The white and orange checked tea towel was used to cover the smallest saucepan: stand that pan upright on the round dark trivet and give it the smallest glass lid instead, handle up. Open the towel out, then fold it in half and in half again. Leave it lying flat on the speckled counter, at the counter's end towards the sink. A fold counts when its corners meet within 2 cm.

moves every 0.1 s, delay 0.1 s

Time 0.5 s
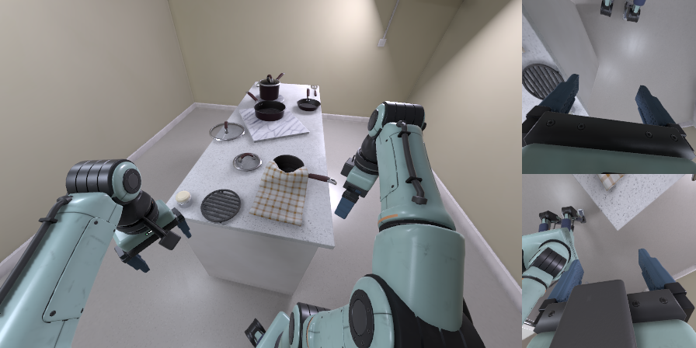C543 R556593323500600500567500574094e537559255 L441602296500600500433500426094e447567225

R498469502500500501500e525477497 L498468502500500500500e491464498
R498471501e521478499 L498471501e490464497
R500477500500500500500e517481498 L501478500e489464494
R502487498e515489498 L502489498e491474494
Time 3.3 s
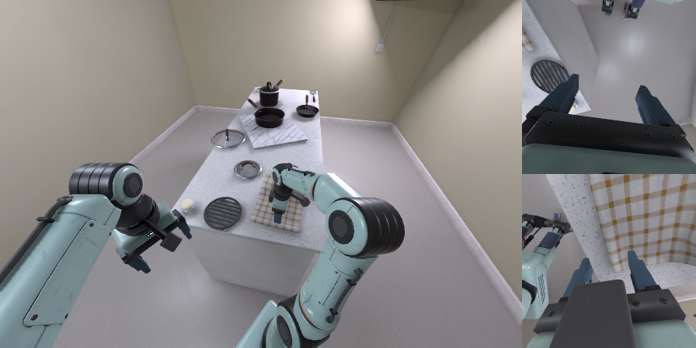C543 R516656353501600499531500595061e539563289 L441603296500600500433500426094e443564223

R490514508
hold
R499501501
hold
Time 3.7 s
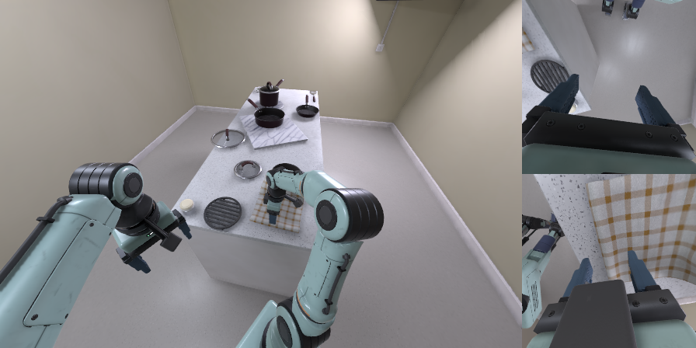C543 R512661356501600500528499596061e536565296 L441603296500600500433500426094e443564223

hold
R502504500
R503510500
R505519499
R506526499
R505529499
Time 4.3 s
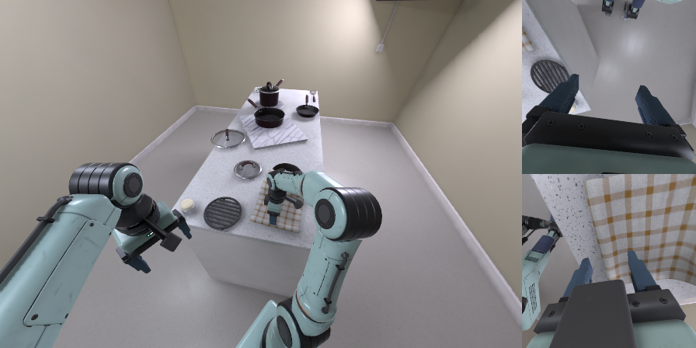C543 R513664356501600500528500596061e535565297 L441603296500600500433500426094e443564223

R503528499
R500522500
R500517500
hold
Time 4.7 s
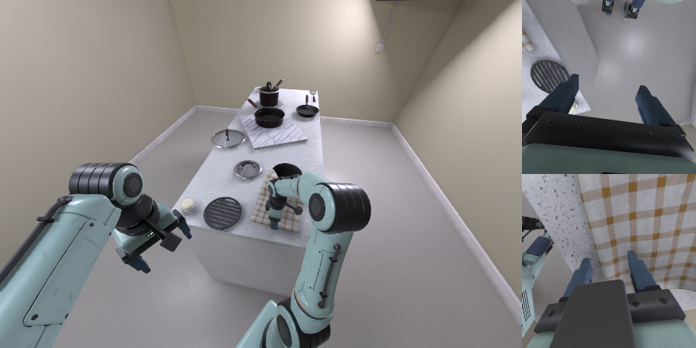C543 R514673356501600500528500596061e534567301 L441603296500600500433500426094e443564223

hold
R500501500
hold
hold
R500500500500498500484
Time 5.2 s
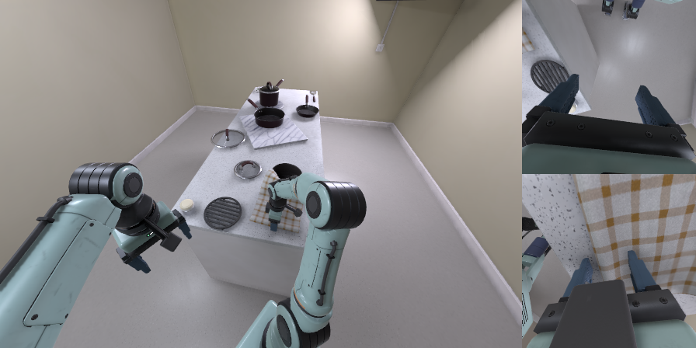C543 R514676356501600500528500596061e533567303 L441603296500600500433500426094e443564223

R500501500500497500469
R500501500500497500500
R500501500500497500490
R500500500500497500490
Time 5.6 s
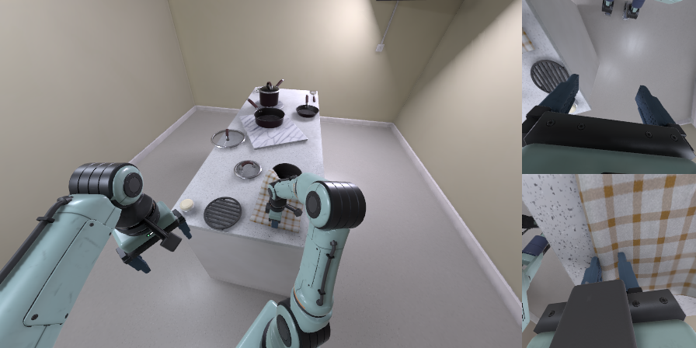C543 R514676356501600500525500597020e533567303 L441603296500600500433500426094e443564223

R500500500500496500490
R500500500500496500490
R500500500500496500494
R500501501500498500495
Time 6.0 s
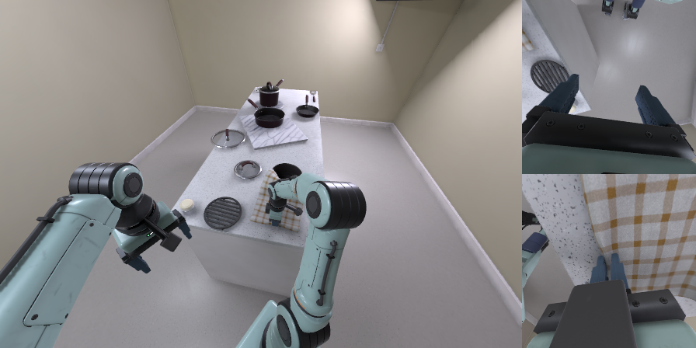C543 R514676356501600500520500598009e533567303 L441603296500600500433500426094e443564223

R500500501500499500495
R500495502
R500487503
R501473505
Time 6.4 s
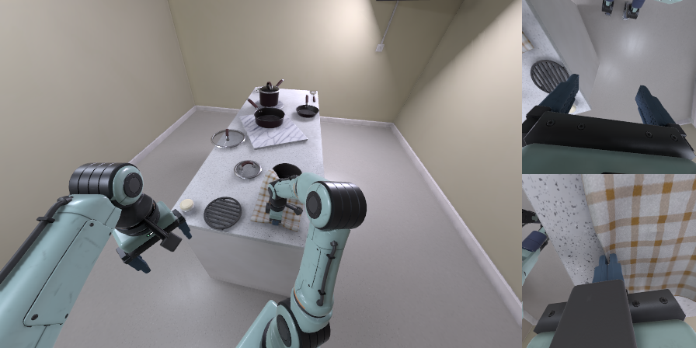C543 R514674356501600500520500598005e533567302 L441603296500600500433500426094e443564223

R501463506500500500490
R501463505
R500472504
R500484502
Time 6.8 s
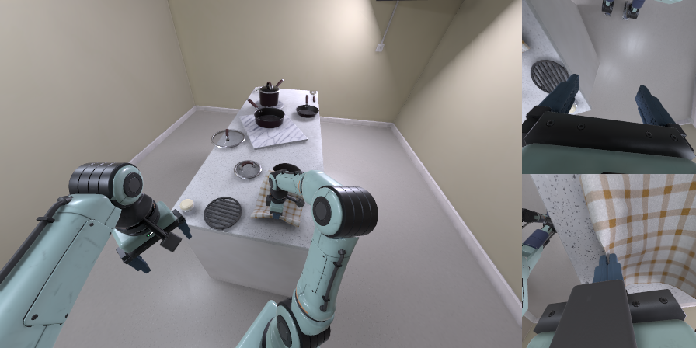C543 R514663358501600500520499598004e535565297 L441603296500600500433500426094e443564223

hold
hold
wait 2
R500494501
R499486503501500501500
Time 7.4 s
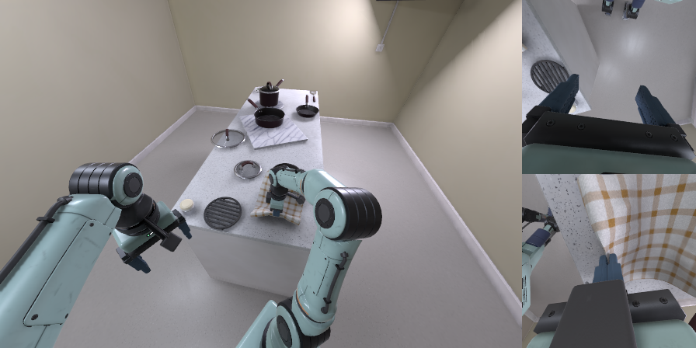C543 R514661358501600500520500598004e536565296 L441603296500600500433500426094e443564223

R497471506503500501500
R496458508505500502500
R495445510507501502500
R494438510507501502500
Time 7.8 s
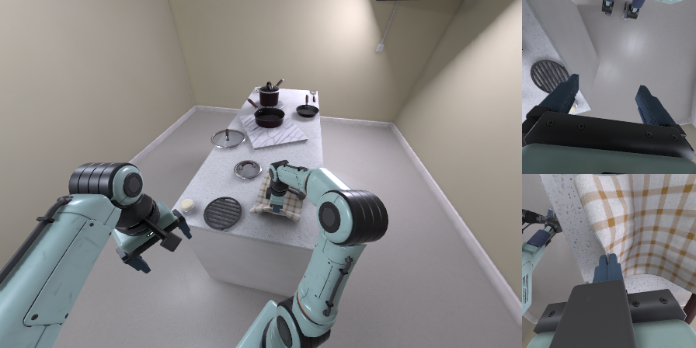C543 R514651360499600504520496598004e538564291 L441603296500600500433500426094e443564223

R493435508508501502500
R493434505509501502500
R492434500512500502500
R492433494514500502500
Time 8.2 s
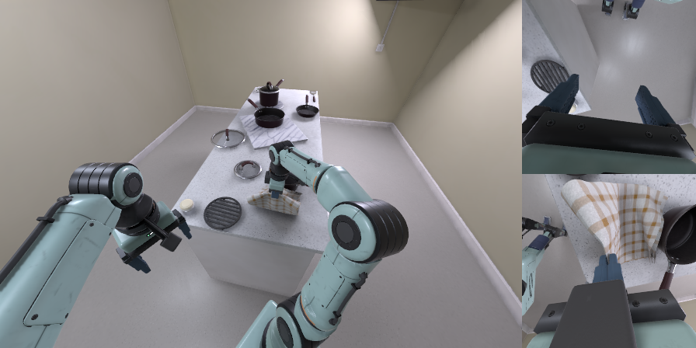C543 R511629363497599514521487597004e541562284 L441603296500600500433500426094e443564223

R492434490515500502500
R492434487515501502500e510498470
R492435486515501501500e507498472
R492436484515501501500
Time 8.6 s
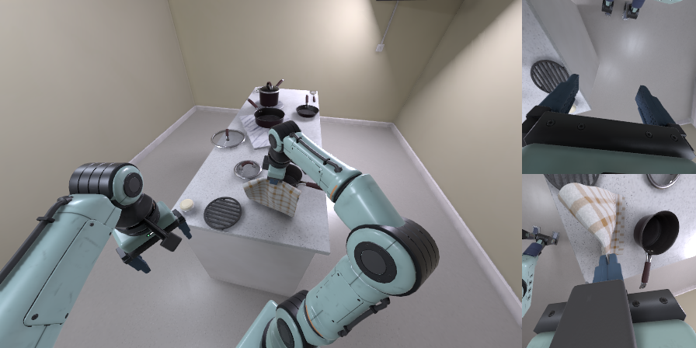C543 R508606360495595531522471593004e545561274 L441603296500600500433500426094e443564223

R491445476514500500500
R490456466513500499500
R488473453510501497500
R487487443507501496500
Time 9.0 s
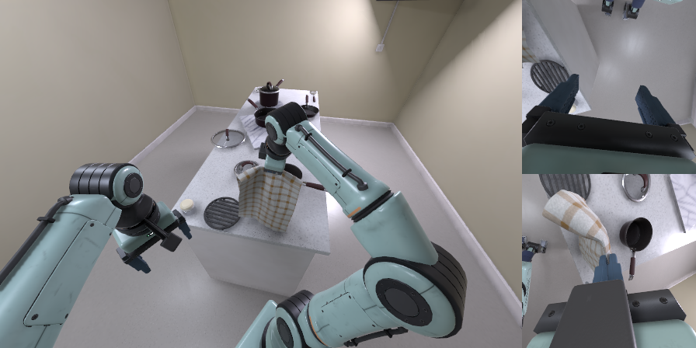C543 R505588351495589546522456587004e548562264 L441604296500600500433500426094e443564223

R486499439505501495500
R487506441503501496500
R490516453500501496500
R494527468496501497500
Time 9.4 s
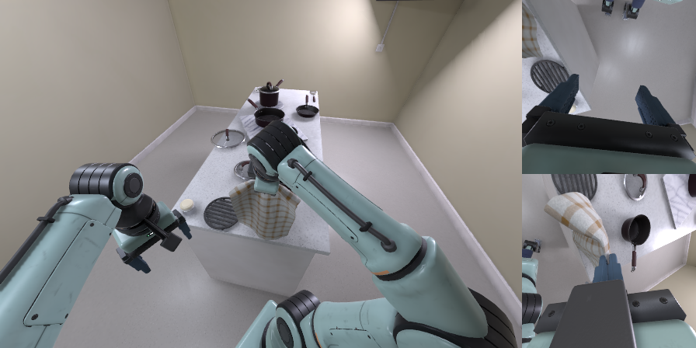C543 R501587333500586551521450584004e551564254 L441604296500600500433500426094e443564223

R498542487492500498500
R500554501489500499500
R502562510487500500500
R502565514487501500500
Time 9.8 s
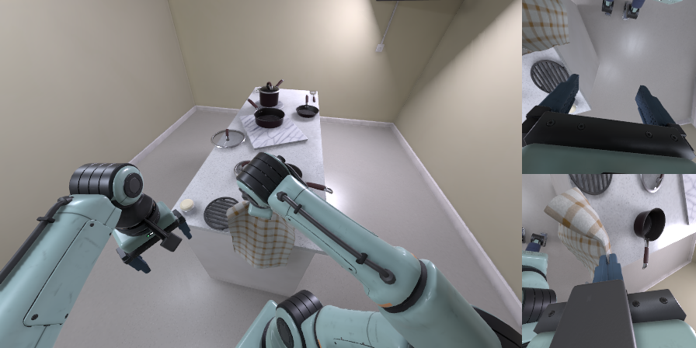C543 R500601326503590543520457588004e552565252 L441604296500600500433500426094e443564223

R503564517487501500500
R505562521487500499500
R507555532489500499500
R509546543491500500500
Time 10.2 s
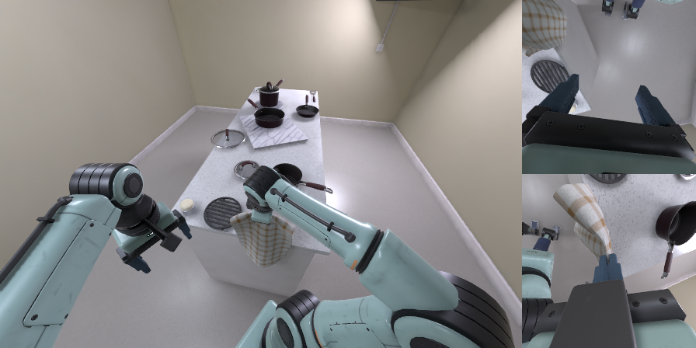C543 R501623332504596529520471594004e549563262 L441604296500600500433500426094e443564223

R511537553493500500500
R512531558494500500500
R513528560495500500500
R513526561495500500500
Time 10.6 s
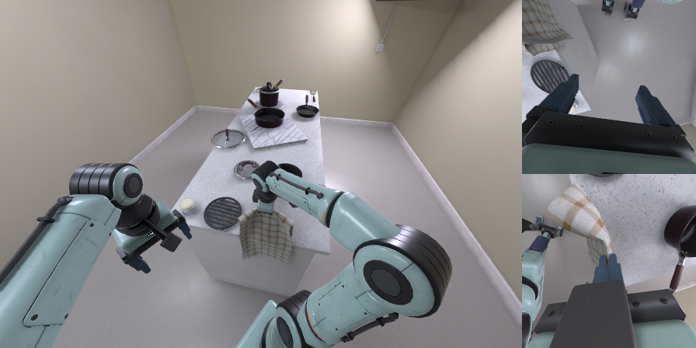C543 R505636350504598519520480596004e542561280 L441604296500600500433500426094e443564223

R513523562496500500500
R514519563497500500500
R513514565
R514509565499500500500
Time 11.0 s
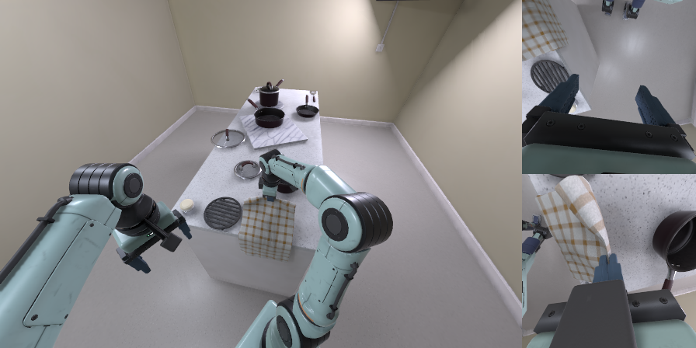C543 R509644371503599514520486597004e534565298 L441604296500600500433500426094e443564223

R513505563500500500500
R512503557
R509502544
R507501530
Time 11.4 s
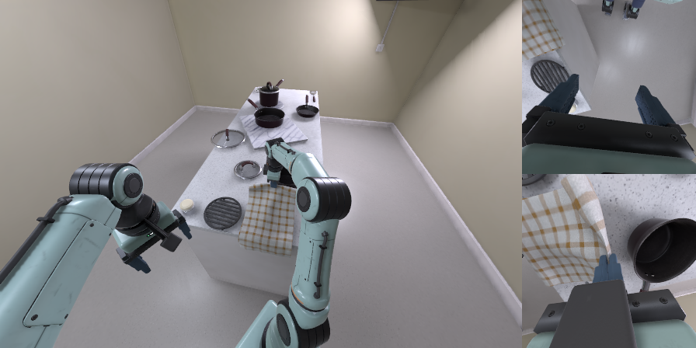C543 R514646391503599513521487597004e528573313 L441604296500600500433500426094e443564223

R503500516
hold
hold
hold
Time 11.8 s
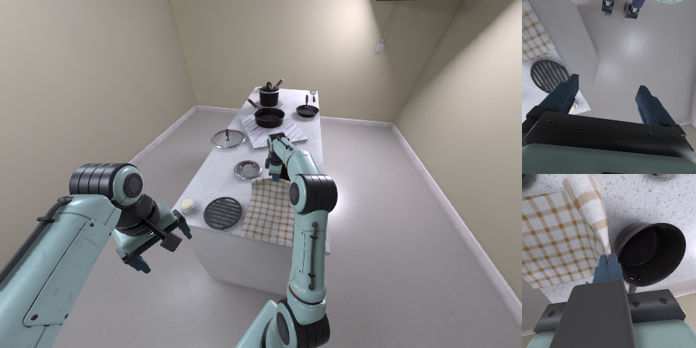C543 R515647397503599514521486597004e527576317 L441604296500600500433500426094e443564223

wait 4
R500495500501500500500
R501489501503500499500
R501476502506500499500
R501467502509500498500
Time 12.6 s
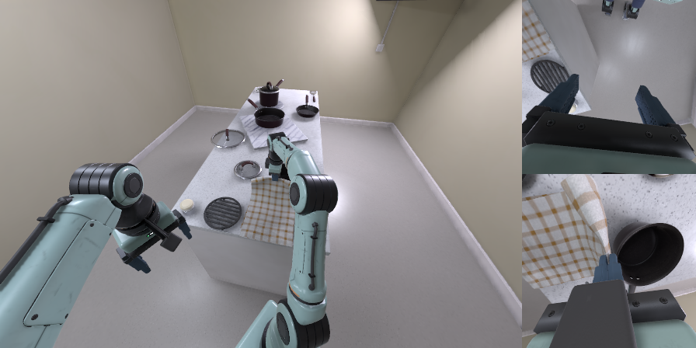C543 R515645397504599516520484597004e527574315 L441604296500600500433500426094e443564223

R500462503510500498500
R500467502510500498500
R500479501
R500493498501500500500
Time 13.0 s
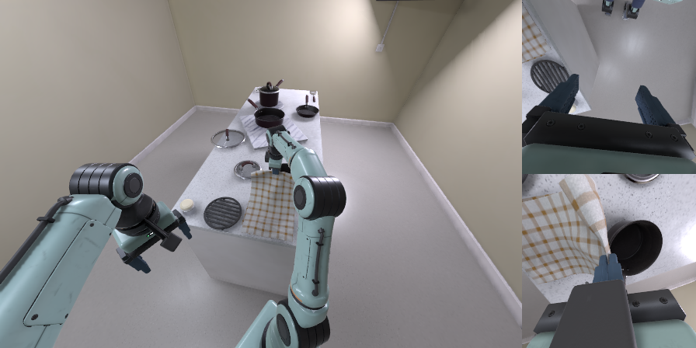C543 R515633398506596527520473594004e529571309 L441604296500600500433500426094e443564223

R499509494494500501500
R498523490489500502500
R497536485485500503500
R496545481482500504500
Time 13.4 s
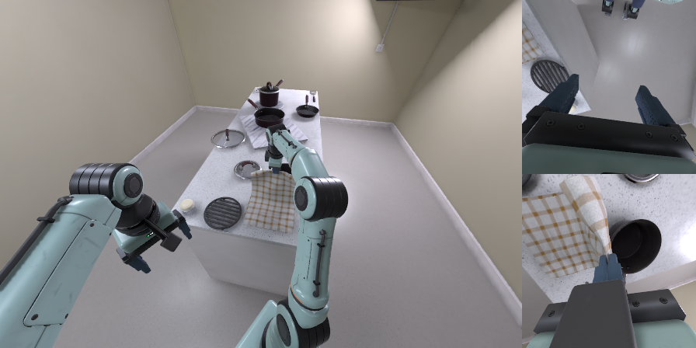C543 R515636396505598520520479596004e528572312 L441604296500600500433500426094e443564223

R495548477480500504500
R494548473479500504500
R494544470481500504500
R493540468482500504500
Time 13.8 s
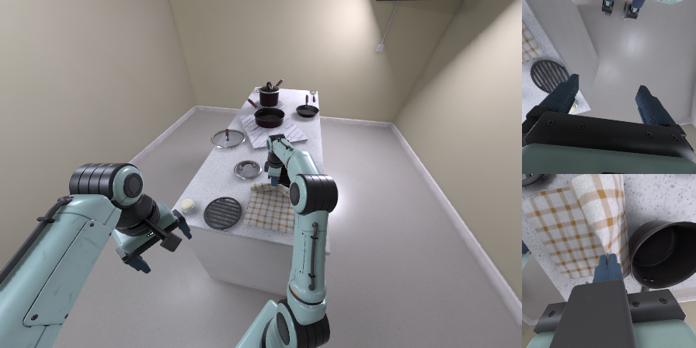C543 R513652388500600498521502598004e527577318 L441604296500600500433500426094e443564223

R494535469484500503500
R494531471486500503500
R495524477490500502500e503507507
R496517483493500502515
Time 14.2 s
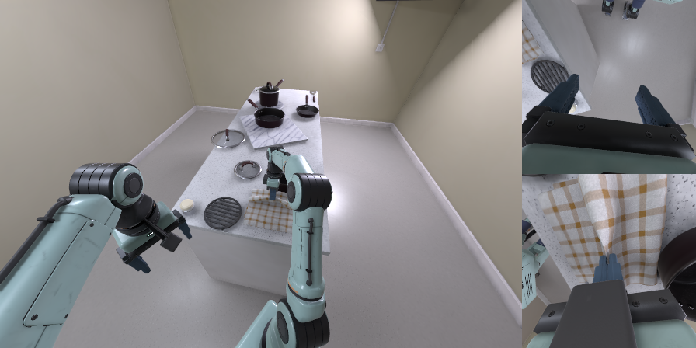C543 R511663379497598481520519596004e526579321 L441604296500600500433500426094e443564223

R498508491496500501500
R500501497498500501525
R500496500500501500500
R501491502
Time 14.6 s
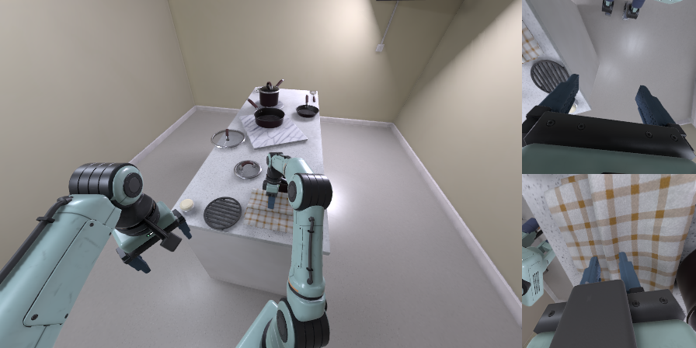C543 R510667375495597475520526595040e527580322 L441603296500600500433500426094e443564223

R501480505504503498500
R502469509507506497500
R502457514510509496500
R503451518512513496500
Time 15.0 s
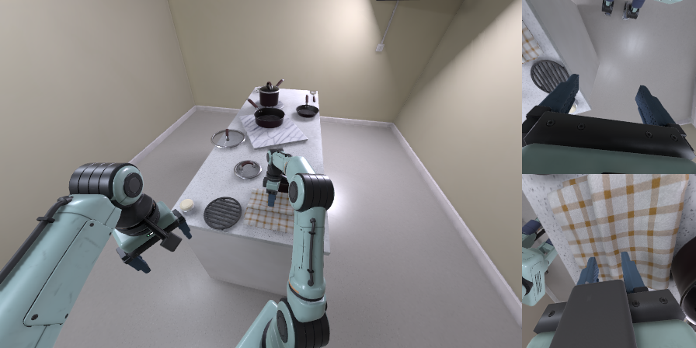C543 R511660377496598480525520595040e528577318 L441603296500600500433500426094e443564223

R502457521512516496500
R502469523511519497500
R501484523509521498500
R501494524507522499500
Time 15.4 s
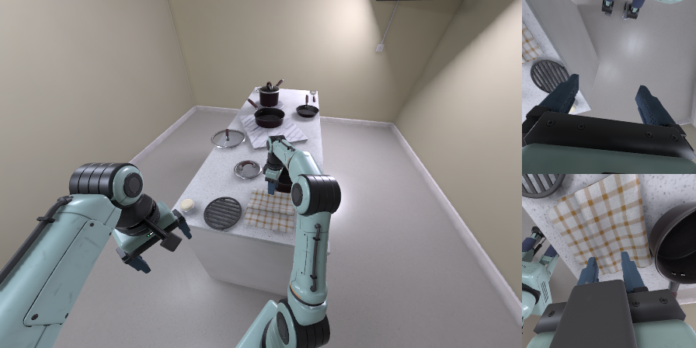C543 R511647383498600493540508591040e528575315 L441603296500600500433500426094e443564223

R500499524507523499500
R499500524507522499500
R499500523507522499500
R499501523507522499500
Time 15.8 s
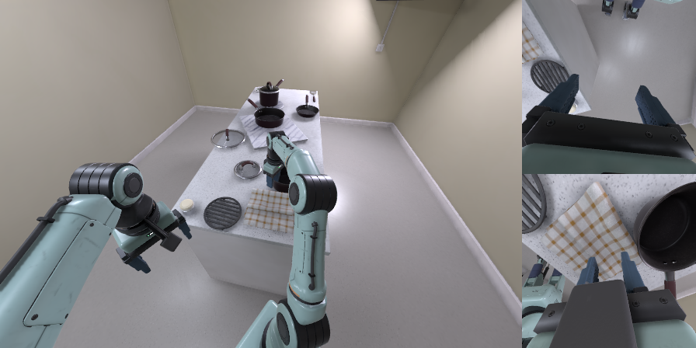C543 R511645392499600503565499576040e526577318 L441603296500600500433500426094e443564223

R500500523507523500500
R500500524507523500500
R500500523507522500500
R500500523507522499500
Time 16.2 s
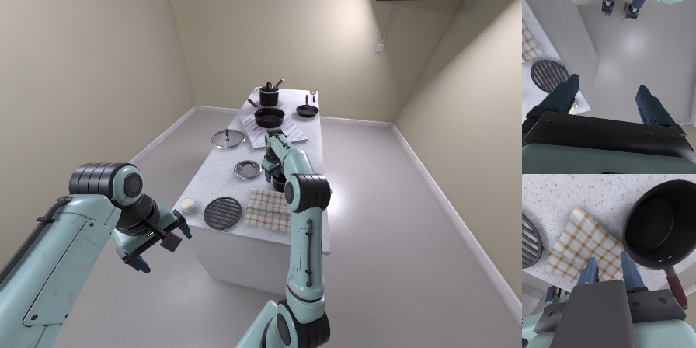C543 R511645400501599511583493555040e524579320 L441603296500600500433500426094e443564223

R500500523506522499500
R500500522506522499500
R499500519505518499500
R500500514504513499500
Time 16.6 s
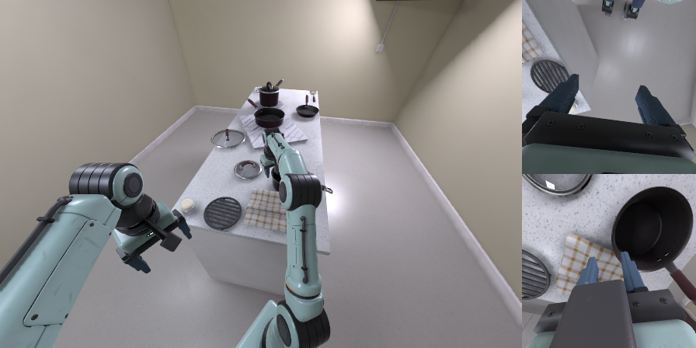C543 R511645407506598517594489531040e520583324 L441603296500600500433500426094e443564223

R500500508503507500500
hold
hold
hold
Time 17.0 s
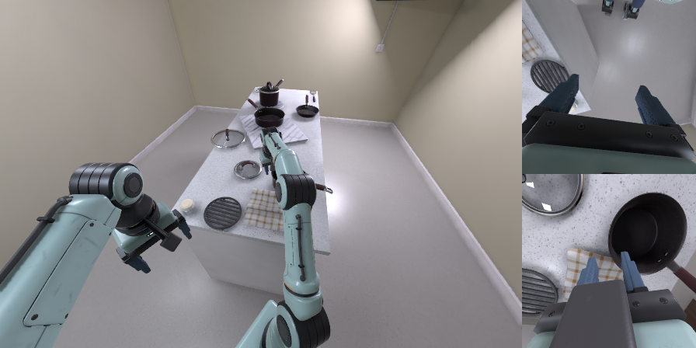C543 R511646410508598519597488522040e519583325 L441603296500600500433500426094e443564223

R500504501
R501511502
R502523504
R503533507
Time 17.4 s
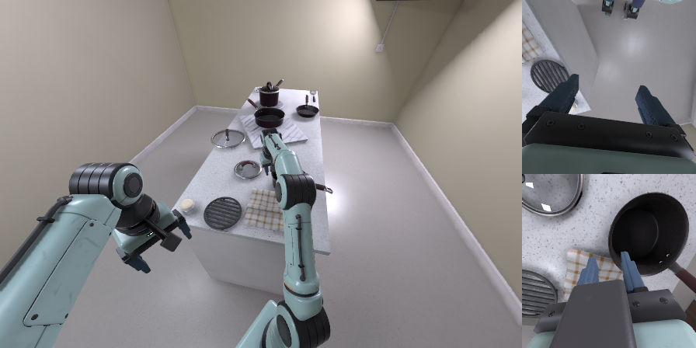C543 R512649411508598520597488522040e519584326 L441603296500600500433500426094e443564223

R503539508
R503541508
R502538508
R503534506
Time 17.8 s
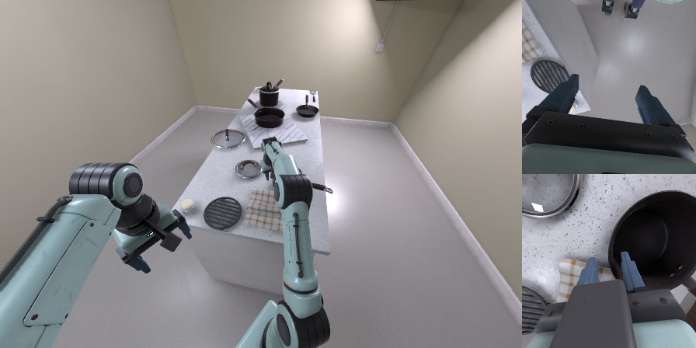C543 R513662413508598519597488522040e519589329 L441603296500600500433500426094e443564223

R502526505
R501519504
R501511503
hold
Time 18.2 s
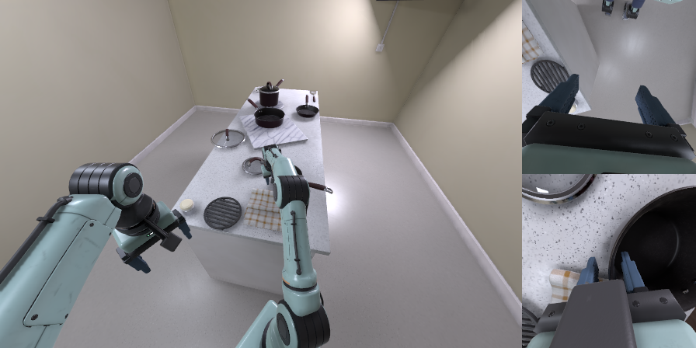C543 R513670415508598519597488522040e518592332 L441603296500600500433500426094e443564223

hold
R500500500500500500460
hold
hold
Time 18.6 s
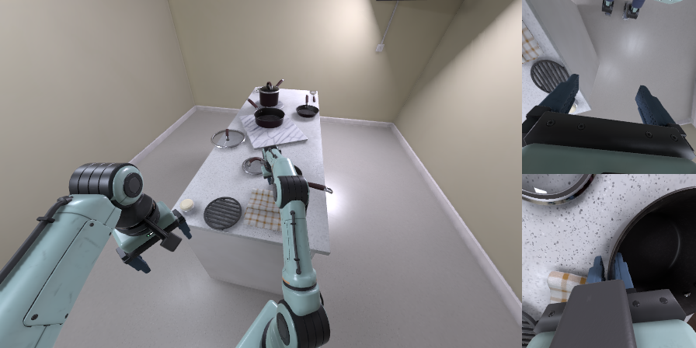C543 R513670415508598519597488522011e518592332 L441603296500600500433500426094e443564223

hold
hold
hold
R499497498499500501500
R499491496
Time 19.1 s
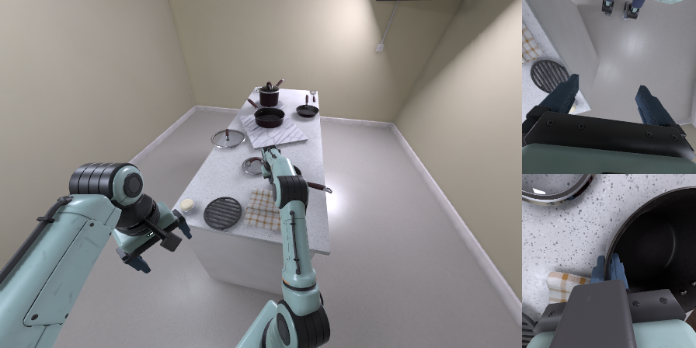C543 R514670415509598520597486522010e518592332 L441603296500600500433500426094e443564223

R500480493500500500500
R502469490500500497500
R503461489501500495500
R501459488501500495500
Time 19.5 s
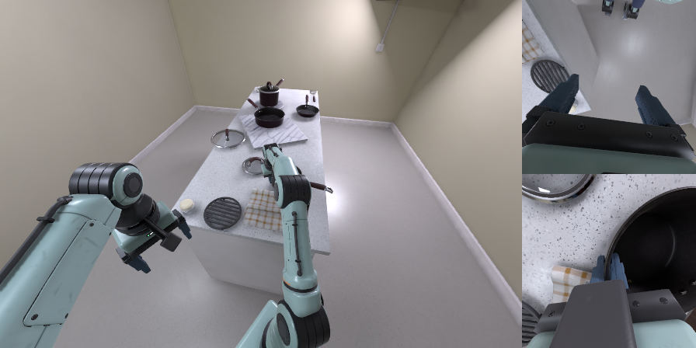C543 R513663413509598520597487522010e519587328 L441603296500600500433500426094e443564223

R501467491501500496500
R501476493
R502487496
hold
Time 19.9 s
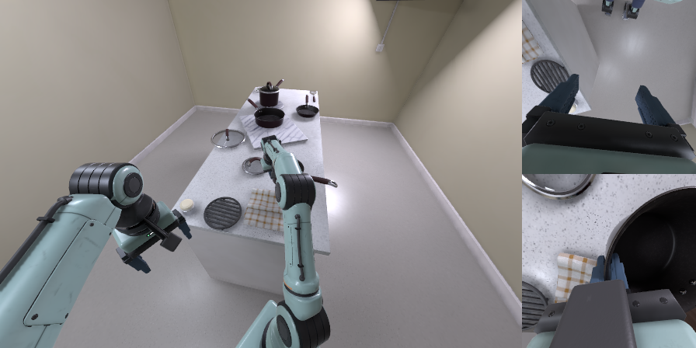C543 R514653410511597520596484522010e519583325 L441603296500600500433500426094e443564223

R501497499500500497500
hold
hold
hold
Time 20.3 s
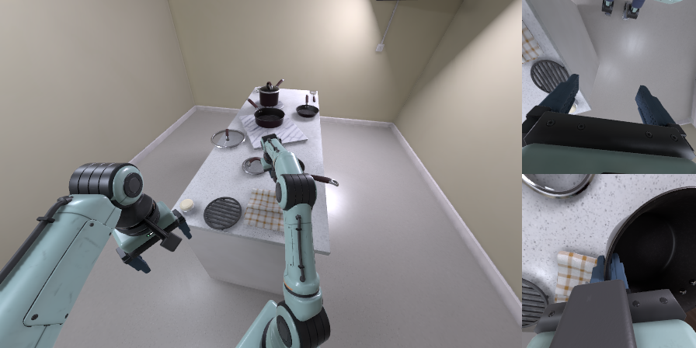C543 R514652410512597520596483522010e519583324 L441603296500600500433500426094e443564223

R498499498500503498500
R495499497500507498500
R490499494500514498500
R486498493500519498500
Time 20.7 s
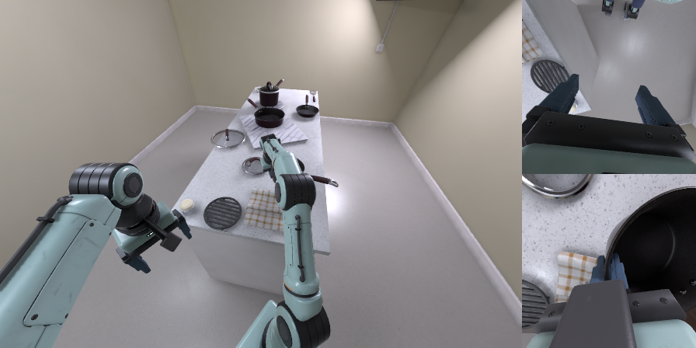C543 R513653409514597520597483517010e518583324 L441603296500600500433500426094e443564223

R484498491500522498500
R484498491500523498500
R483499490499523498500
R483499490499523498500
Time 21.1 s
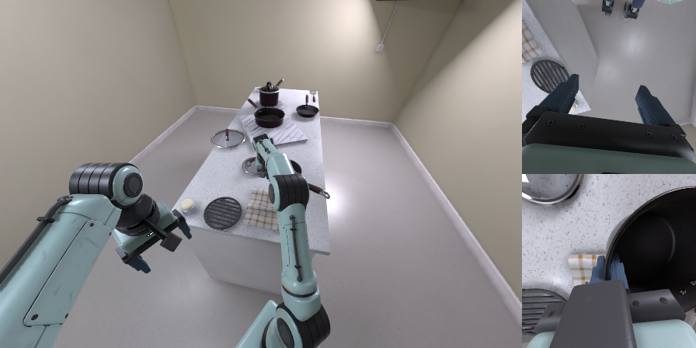C543 R508652406519597516598483491010e513584325 L441603296500600500433500426094e443564223

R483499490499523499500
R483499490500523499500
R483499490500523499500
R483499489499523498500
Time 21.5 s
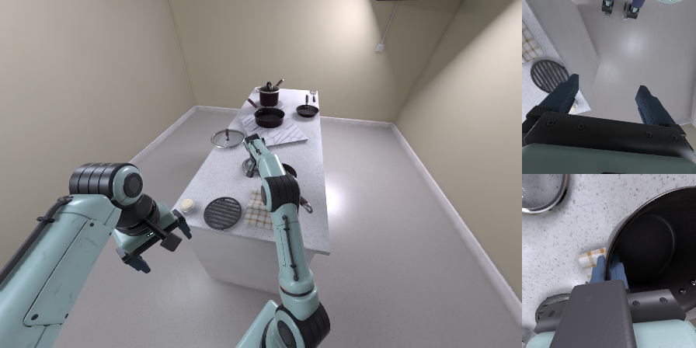C543 R503652404522597511593483467010e509586325 L441603296500600500433500426094e443564223

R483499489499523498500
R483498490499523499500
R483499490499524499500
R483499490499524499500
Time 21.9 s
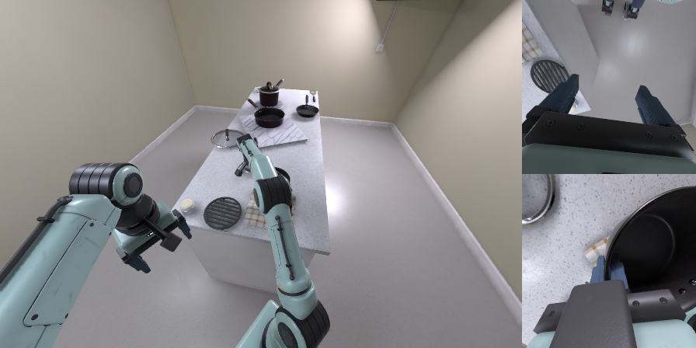C543 R496652400525597504578483440010e503589327 L441603296500600500433500426094e443564223

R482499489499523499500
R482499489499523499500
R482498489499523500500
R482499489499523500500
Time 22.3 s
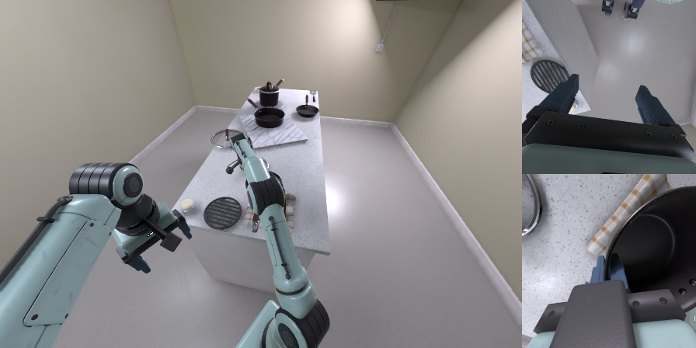C543 R491652397525597498560483422010e500591328 L441603296500600500433500426094e443564223

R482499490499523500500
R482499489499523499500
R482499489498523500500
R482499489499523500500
